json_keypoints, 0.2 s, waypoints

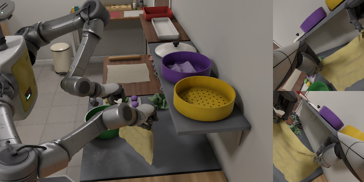R 627 -222 242, 28 20 -94, 64 69 34, 0, tips 17 43 133, 18 58 134, 7 48 68, -12 47 60. L 521 -68 240, 28 19 -94, -83 -45 -34, 0, tips 18 -44 133, 18 -60 134, 7 -49 67, -11 -47 60. Base. Camera 524 -1027 919, 6 84 -54, 100 -9 -3
{"right": {"points": [592.9, -245.6, 354.5, 620.6, -228.9, 238.6, 633.3, -215.0, 245.3], "thumb": [17.3, 42.6, 133.3], "index": [18.3, 58.1, 134.0], "middle": [7.4, 48.0, 68.1], "ring": [-11.5, 47.0, 60.1]}, "left": {"points": [487.4, -90.9, 352.5, 512.8, -72.1, 236.3, 529.3, -63.0, 243.1], "thumb": [17.6, -44.4, 133.1], "index": [17.8, -60.0, 134.4], "middle": [7.0, -48.5, 67.2], "ring": [-10.7, -46.8, 60.3]}, "base": [0.0, 0.0, 0.000]}

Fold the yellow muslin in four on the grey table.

{"right": {"points": [598.2, -243.8, 338.3, 626.2, -226.7, 222.4, 638.9, -212.8, 229.3], "thumb": [17.3, 53.6, 129.3], "index": [19.9, 48.0, 129.9], "middle": [7.4, 48.1, 68.1], "ring": [-11.6, 47.1, 60.1]}, "left": {"points": [490.1, -85.6, 335.9, 515.9, -66.3, 219.8, 532.4, -57.3, 226.7], "thumb": [18.6, -55.2, 129.2], "index": [19.5, -49.1, 130.3], "middle": [6.9, -47.9, 68.0], "ring": [-10.7, -46.9, 60.4]}, "base": [-0.2, 0.0, 0.000]}
